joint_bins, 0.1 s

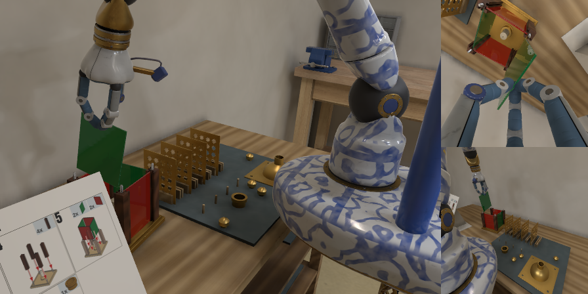R joints -36 27 7 87 -13 57 -50, 484 333 285, 21 2 -98, -15 99 -2, 0, tips 0 -9 146, 5 4 146, -5 4 146. Torso joints 577. Base. Camera -58 820 542, 46 -80 -39, -85 -52 6

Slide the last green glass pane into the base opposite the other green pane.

128 128 128 129 128 127 128 47 128 128 128 128 128 128 128 128 128 128 128 128 128
